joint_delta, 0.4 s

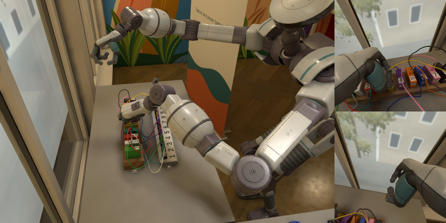R joints 113 42 -61 85 62 -70 55, 939 -195 300, 12 35 -93, 98 -16 7, 7, tips 24 39 133, 26 78 135, 9 54 93. L joints 93 33 -60 102 38 -73 76, 842 15 114, 11 -37 -92, -99 -16 -5, 0, tips 25 -50 131, 28 -65 133, 9 -56 78. Torso joints 370. Base. Camera 810 942 880, -12 -78 -61, -99 15 0

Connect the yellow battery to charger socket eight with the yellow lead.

R501499500499500499500499t500500500i500500500m500500500 L501499502499505492497500t501489494i501508495m500501505 B500500500
